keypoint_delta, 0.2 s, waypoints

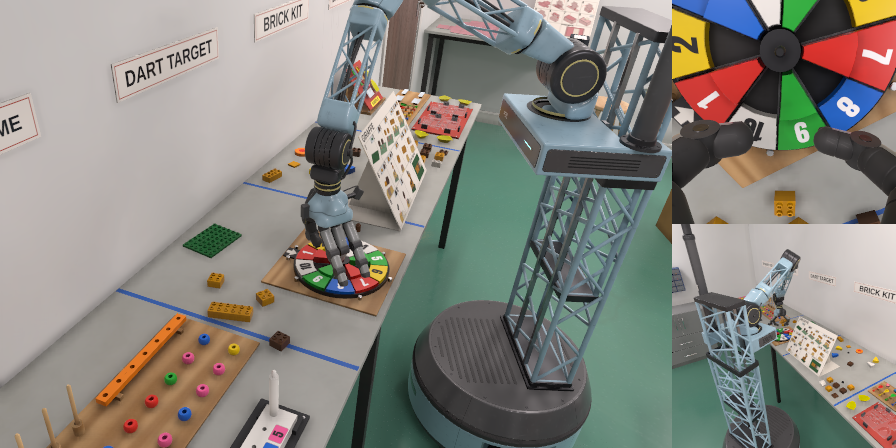R 19 753 1074, 2 100 3, 55 2 -84, 47, tips 0 -36 158, 30 124 157, 0 34 160, -30 125 157. Base. Camera 826, 3 53 85, 100 -6 0

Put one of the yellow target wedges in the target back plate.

R479488551498501503506500497t500500500i500500500m500500500r500500500 B500500500
